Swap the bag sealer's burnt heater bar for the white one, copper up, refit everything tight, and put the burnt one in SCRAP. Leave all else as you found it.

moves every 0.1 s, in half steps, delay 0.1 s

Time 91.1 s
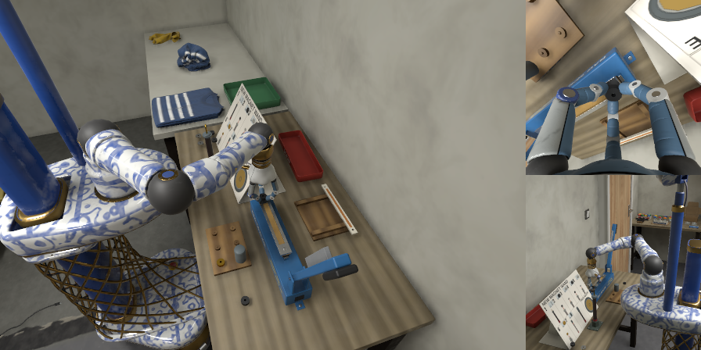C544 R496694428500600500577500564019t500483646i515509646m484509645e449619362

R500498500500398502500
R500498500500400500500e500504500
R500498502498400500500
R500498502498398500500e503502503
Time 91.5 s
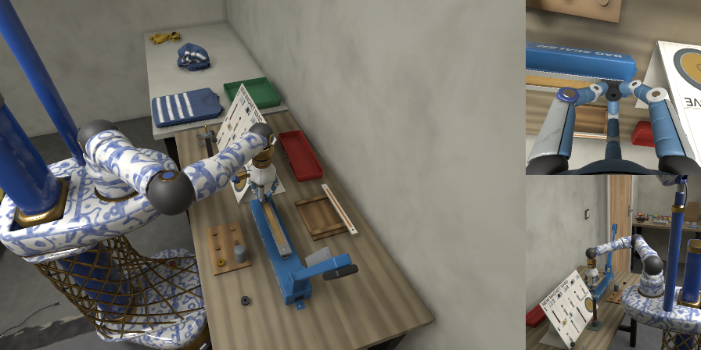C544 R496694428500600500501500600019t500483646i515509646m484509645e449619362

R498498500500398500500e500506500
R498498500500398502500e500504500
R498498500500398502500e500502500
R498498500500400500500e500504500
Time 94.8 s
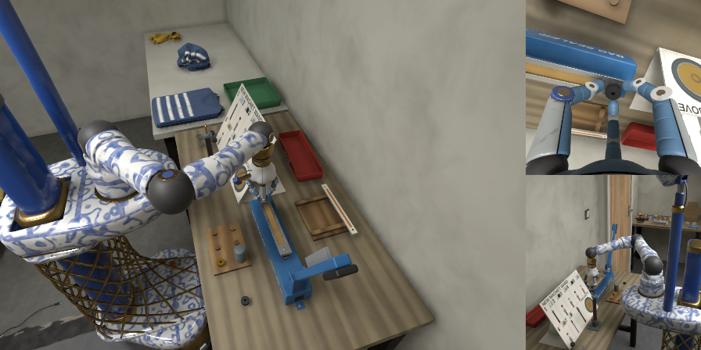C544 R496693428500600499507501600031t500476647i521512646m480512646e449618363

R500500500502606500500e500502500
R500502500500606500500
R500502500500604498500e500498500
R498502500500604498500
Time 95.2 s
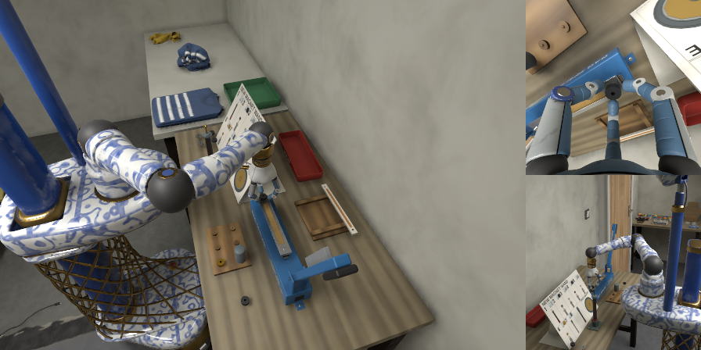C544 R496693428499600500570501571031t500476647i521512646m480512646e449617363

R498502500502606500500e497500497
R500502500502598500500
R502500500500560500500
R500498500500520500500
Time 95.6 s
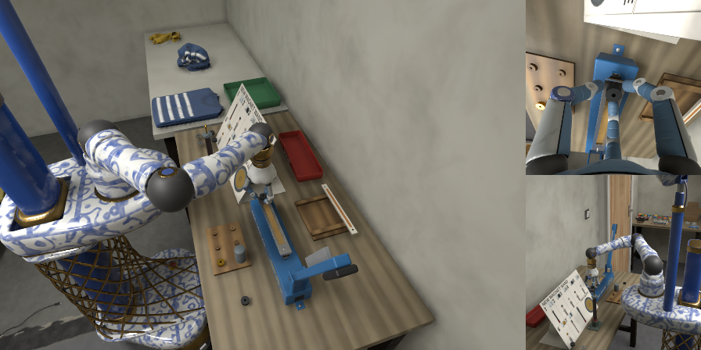C544 R496694428499600500600501491031t500476647i521512646m480512646e449616363

hold
hold
Rt500503500i498499500m502499500
R500500500500498500500t500505500i496498500m504498500
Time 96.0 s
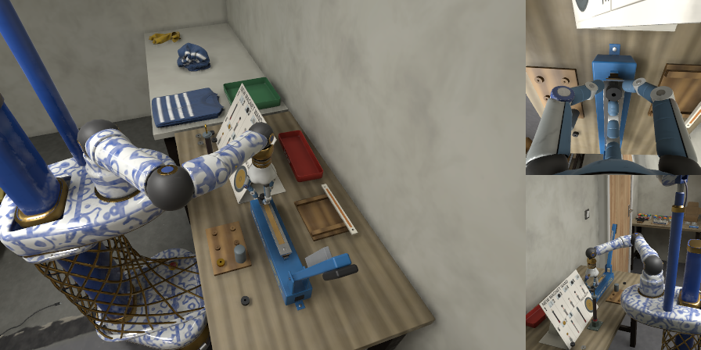C544 R496694428499600500598501482031t500476647i521512646m480512646e449616363

R500500500500496500500t500505500i496498500
R500500500500494500500t500504500i496498500m504498500
R500500500500486500500t500502499i497498499m503498499e500508498
R500500500500472500500t500506497i493496496m508496496
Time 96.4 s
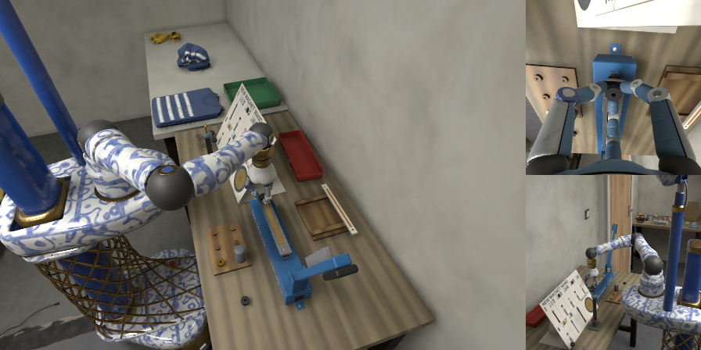C544 R496694428499600500599501486023t500481647i517510647m483510647e449616363

R500500500500442500500t500509496i488493494m512493494
R500498500500414500500t500509496m512494494e500504500
R500498500498400500500t500510496i489493494m513494494e500508498
R500498500498398500500t500511495i487492493m514493493
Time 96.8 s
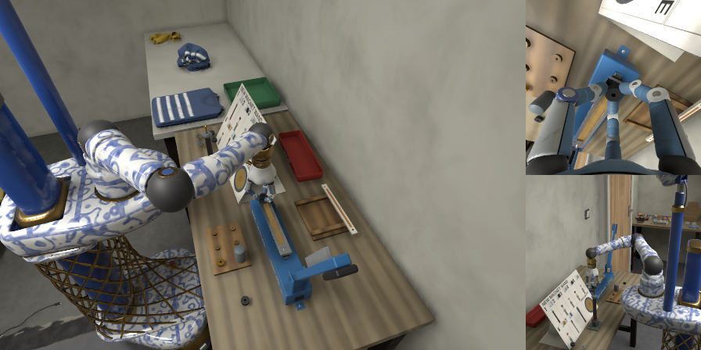C544 R496694428500600500593500536020t500483646i515509646m484509646e449617363

R500498500500398502500t500512494i486491491m516492491e500502500
R500498500500398502500i485490491e500510498
R500498500500398500500t500512494
R500498500498398500500m516492491e500506498
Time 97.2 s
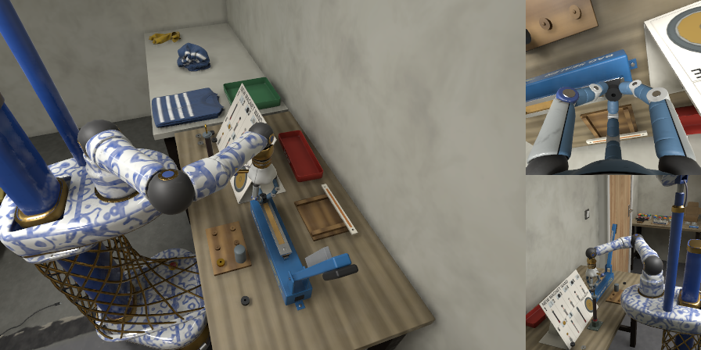C544 R496694428499600500541500591019t500483646i515509645m484509646e449618362

R500498500498398500500
R500498502500398502500e500500500
R499498502500398502500e500502500
R498498500498398500500e500502500
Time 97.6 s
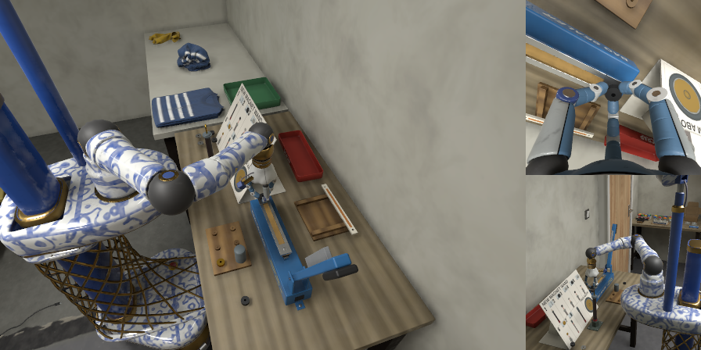C544 R496694428499600500464500593019t500483646i515508645m484509645e449619362

R498498500498398500500e500506498
R498498500500398500500
R498498500500398502500e500502500
R498498500499398502500
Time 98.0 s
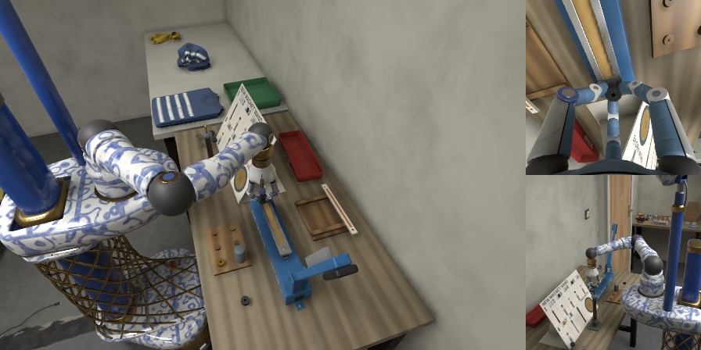C544 R496694428500600499409500541019t500482646i515508645m484508645e449619362

R498498500500398500500e497502497
R498496500500398500500e497506497
R500494500500398502500
R500494500499404502500e500498500
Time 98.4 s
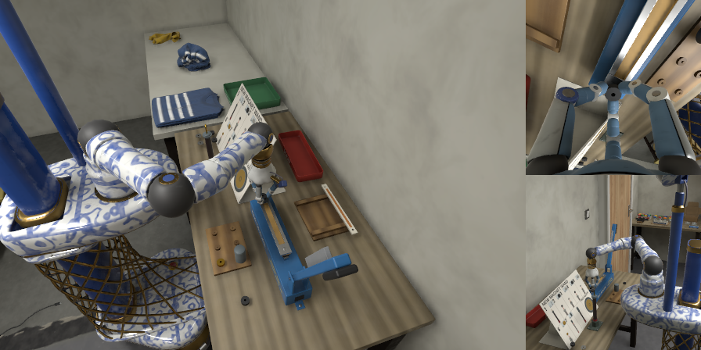C544 R496694428500600500406500465019t500482646i516508645m485508645e449620362

R498494500500442500500
R498494500500480500500
hold
hold
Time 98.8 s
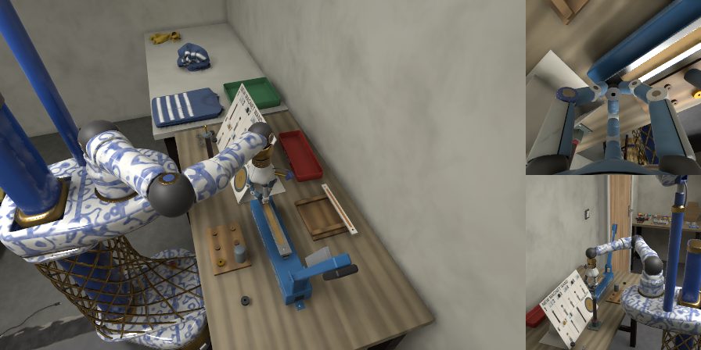C544 R496693428500600499425500434019t500483646i516508646m485509645e449620362

Rt500511495i487494493m512493494
Rt500509496i489495495m509494496
R500498500
R500496500
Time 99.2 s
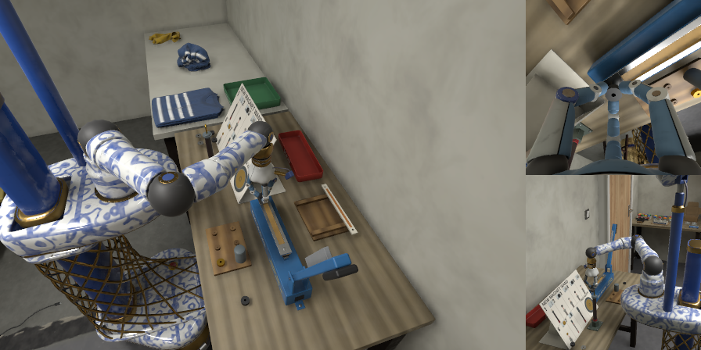C544 R496693428500600499425500434020t500483646i516508646m484509646e449620362

R500492500m510494495
R500486500
R496480501500502500500
R488474503500508500500
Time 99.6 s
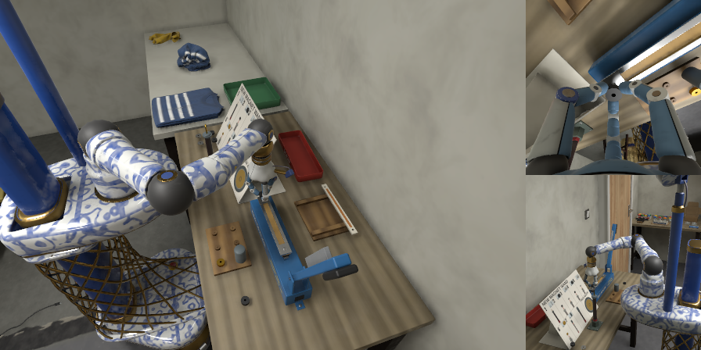C544 R496691428500600499425499434020t500483646i516509646m484509646e449619362

R473484508500516500500e491498490
R452508515500524500500
R433532520500534500500
R415544524500542500500m511493494e491516490
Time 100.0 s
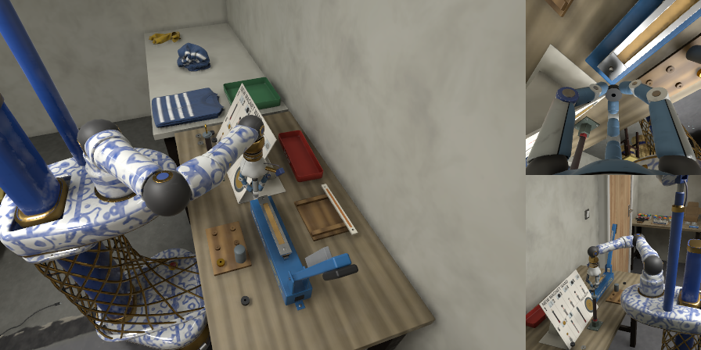C544 R488690430500600499416500446020t500483646i516509646m484509646e448617361

R410550536502546500500t500511495i487493493m513492493e499526496
R411552548502548500500t500512494i486492492m515491492e513532511
R419552556502546501500t500513494i485491491m516491491e527538527
R431546555500542502500
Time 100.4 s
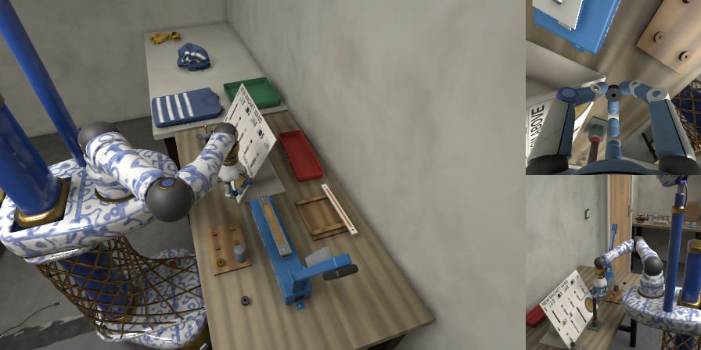C544 R468702439501600500402501478019t500483646i516509646m484509646e448622361

R442542549500538500500e532542540
R454540540500532500500
R470536528502522501500
R485534514502512501500
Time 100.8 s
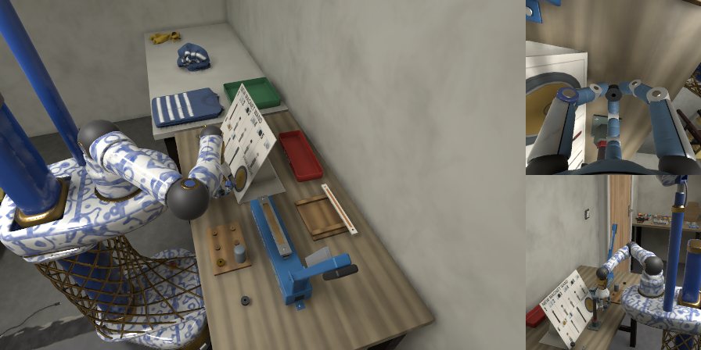C544 R456711449500600499400500504019t500483646i516508645m485509646e455631369

R493528506500506500500t500508496i490495495m510494495
R498518500
R500512500
R500508500
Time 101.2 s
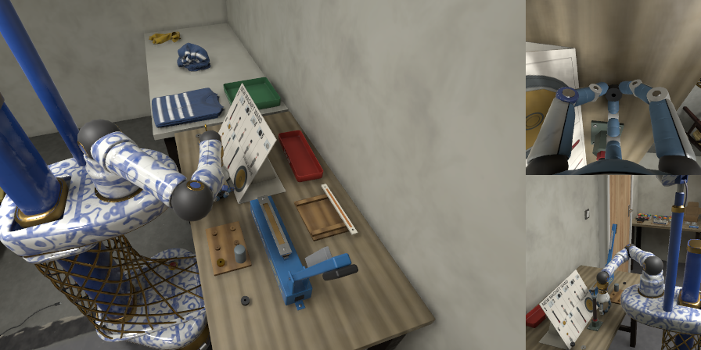C544 R455716450500600499400500509020t500483646i516509646m484509646e456635371

R500506500e498510499
R500506500
Rt500510496i488494494m511493494
Rt500511495i486493493m513492493
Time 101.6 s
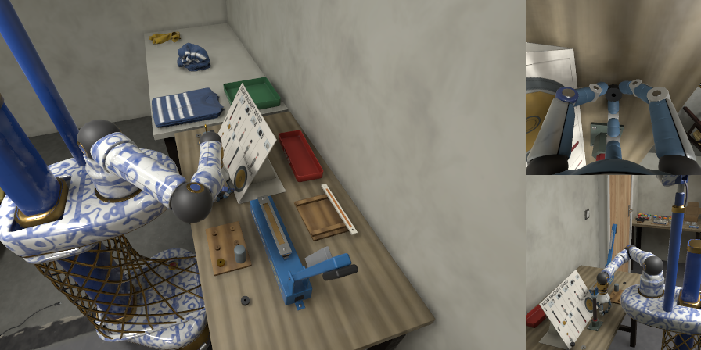C544 R455717450500600500400500509019t500483646i516509645m485509645e456637371

Rt500513494i484492492m515491492
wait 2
Rt500495498i504502499m496502499
Ri504502500m496502500
Ri504502499m496502499
Rt500494499i505504501m494504501
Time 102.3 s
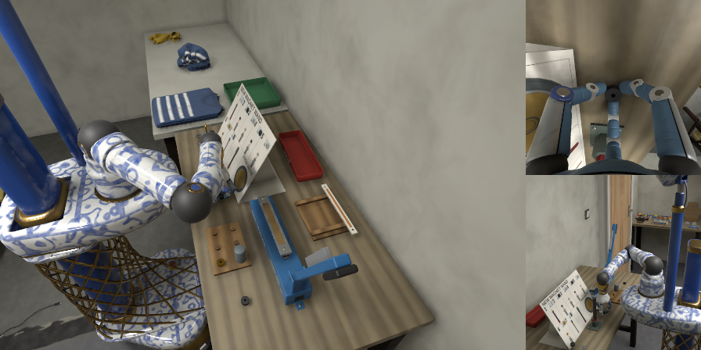C544 R455717450500600500400500509023t500479644i517509644m484509644e456637371

Rt500490501i507505502m493505502
Rt500489502i508505503m492505503
Ri508505503m492505503
hold
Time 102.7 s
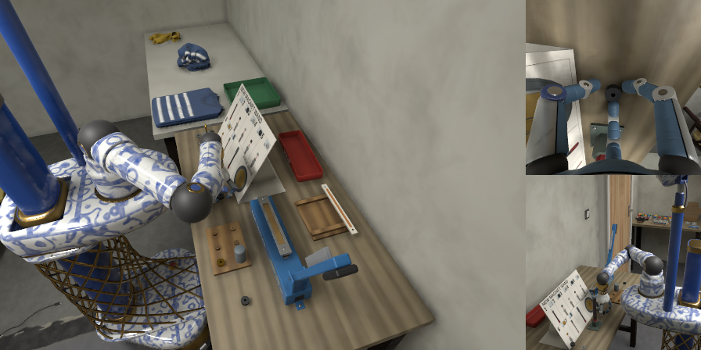C544 R455717450500600500400500509034t500470644i520511644m480511644e456637371

hold
hold
R500490500500504500500
R501474498500512500500
R506460490500528500500t500499501i507504501m492504501e491488488
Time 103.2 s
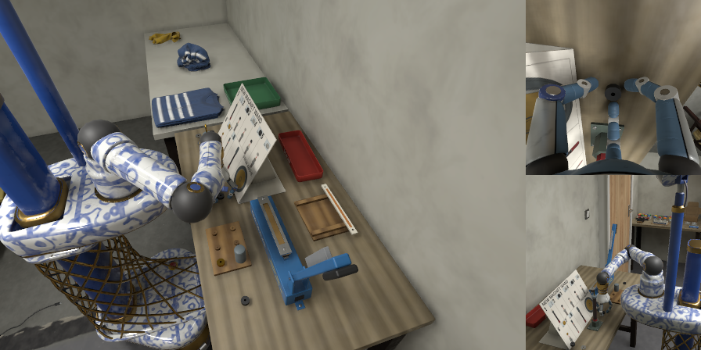C544 R455716450500600500400500510044t500467645i525514646m475514646e456636371

R512452483500546500500t500498501i507504501m492504501e484488477
R524450470500562500500i508504501m492504501e478480466
R535450457500574500500i508504501m492505501e467482456
R541446447500584500500i507504500m492504500e463478457
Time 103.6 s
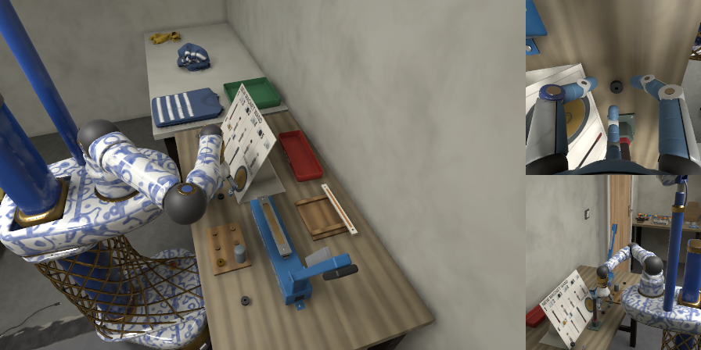C544 R458706446500600500409500542057t500465646i532518647m468519647e452633366

R544444444500588500500i507504500m493504500e461476458
R546444444500590500500i506504499m493504499e462478462
R546446444500590500500i506504499m493504499e468472469
R546448444500590500500i506504499m494504499
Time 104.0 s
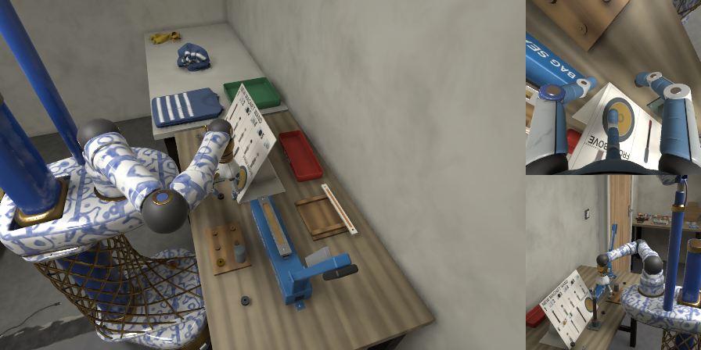C544 R467694434500600500455500589069t500465646i540523648m459523647e443628357

R549452445500590498500i505503499e475474481
R559474447498590499500e485490487
R568496449500590500500i502501500e493492496
R570506450500586500500e500500500
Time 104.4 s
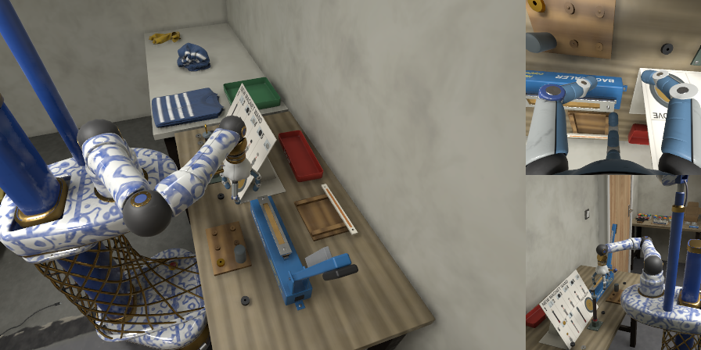C544 R477685424500600500514500599078t500465646i546526647m454527646e438623352

R567506453500582498500e502502501
R560508459500574498500e508500506
R555508464500564498500e510504508
R546506470500554498500e510502508
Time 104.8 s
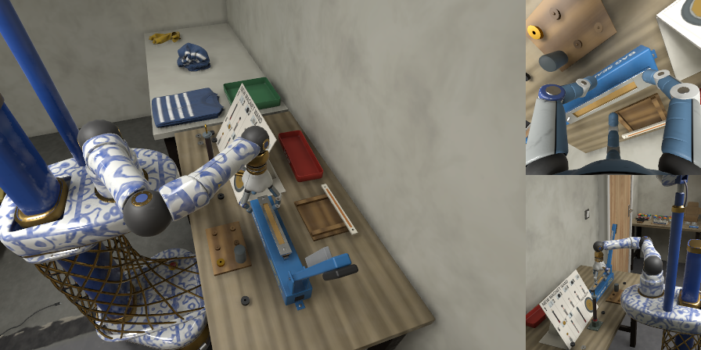C544 R494686412499600501576500565079t500465646i547527647m453527646e438623352

R537510475500544498500e510504508
R526514481500532498500e505510503
R518518488500522498500
R509512494
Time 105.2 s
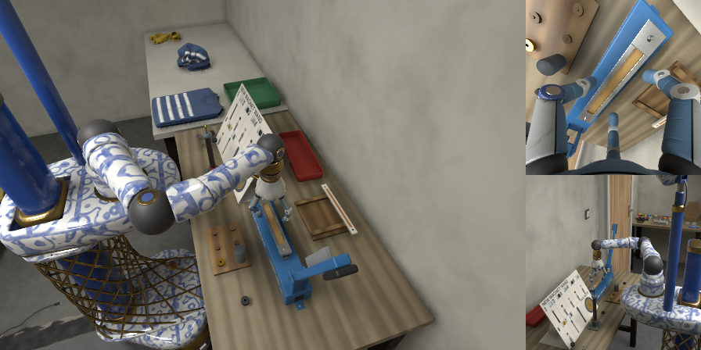C544 R502688406499600501594500535079t500465646i547527647m453527646e440624354

hold
hold
R502510500498502500500
R502520501
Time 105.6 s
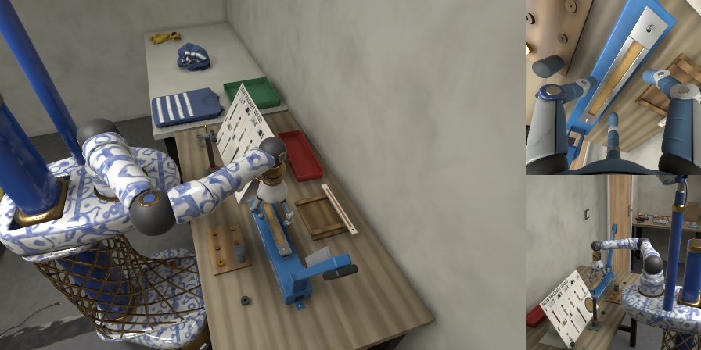C544 R504690405500600500595500531079t500465646i547527647m453527646e440625354

R502524501500502498500
R502526500
R500522500
R500516500
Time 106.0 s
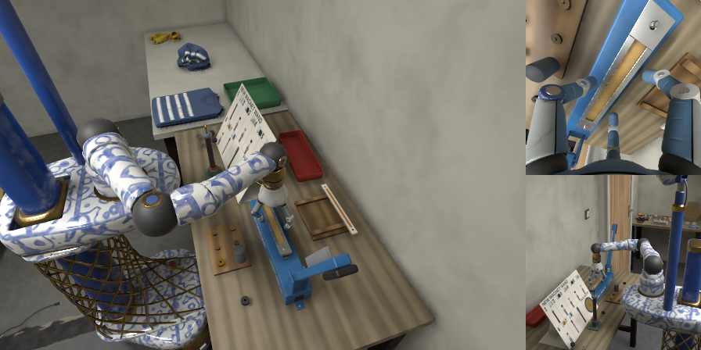C544 R504695405500600500596500529079t500465646i547527647m453527646e441627354

R500508498
R500502500
Re500508500
hold
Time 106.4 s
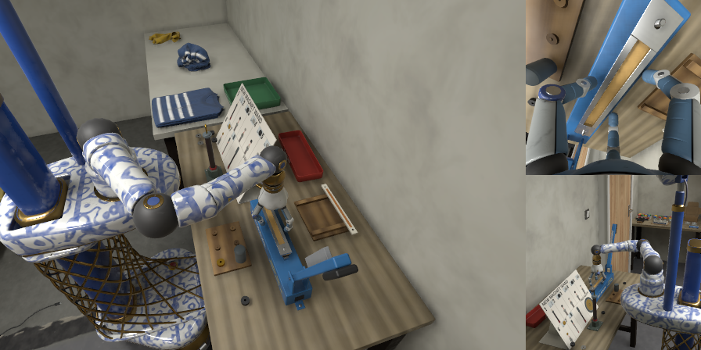C544 R504698405500600500596500529079t500465646i547527647m453527646e441628354

hold
hold
hold
Rt500505500i493496500m506496500
hold
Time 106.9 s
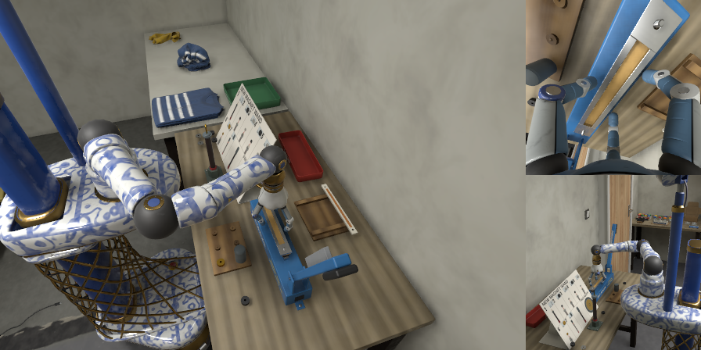C544 R504697406500600500596500529079t500465646i547527647m454527646e441629354

Rt500505500
Rt500503500i495497500m505497500
Ri495497500m505498500
Rt500503500i495497500m504498500
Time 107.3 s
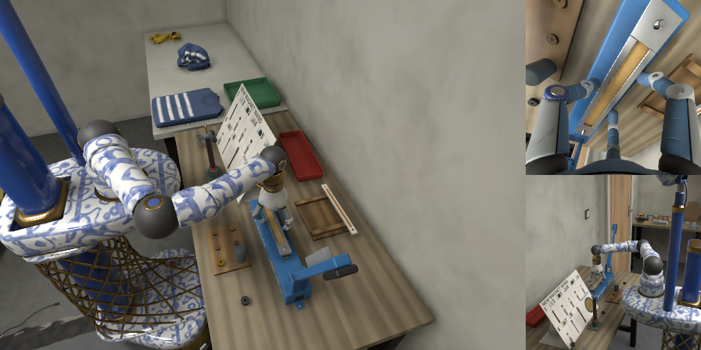C544 R504697406500600500596500529065t500470646i540523647m460523646e441629354

Rt500504500i495498500m504498500
Rt500504500i496498500m504498500
Rt500505500i496497500m504498500
Rm503497501
Rt500505499
